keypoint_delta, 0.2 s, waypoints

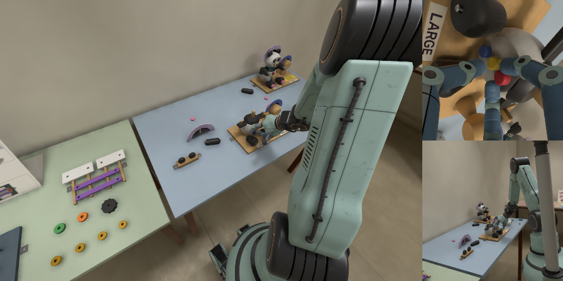R 229 595 533, -29 81 51, -39 -59 70, 20, tips 0 -18 145, 16 8 146, -16 9 146. Base. Head -31 52. Camera 675, 0 79 62, 100 0 0

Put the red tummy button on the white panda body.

R497500505499498504503503497t500500500i499500500m501500499 B500500500 E500500
